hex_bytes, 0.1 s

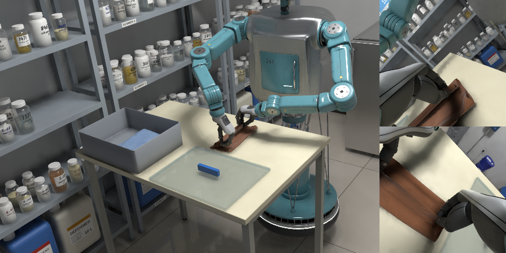R 35 920 1696, -31 91 26, 70 40 -59, 0, tips 16 43 122, 20 56 124, 4 54 123. L 143 920 1840, -31 92 26, 70 40 -59, 0, tips 14 -44 123, 20 -55 125, 4 -53 124. Base. Camera 953, -5 44 90, 99 12 0

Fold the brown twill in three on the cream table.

8007F97FC7A1802800D987FB7BC8028078308038038268018017F77FB79C803800EA47FF8308078077E48007FF7E8800800800800
